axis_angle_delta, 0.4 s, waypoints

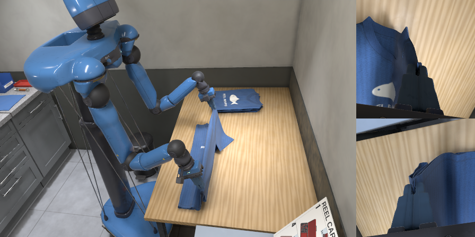R 510 -317 164, 38 0 -92, -92 0 -38, 4. L 512 309 164, 38 0 -93, 93 0 38, 4. Base. Camera 673 -1120 1096, -22 79 -57, 98 19 -11

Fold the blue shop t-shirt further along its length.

right position: -3.0 0.0 2.0; rotation: -0.05 -1.00 0.00 3.7; gripper: 0.0
left position: -3.0 0.0 2.1; rotation: 0.06 -1.00 -0.01 3.7; gripper: 0.0
base: 0.0 0.0 0.0
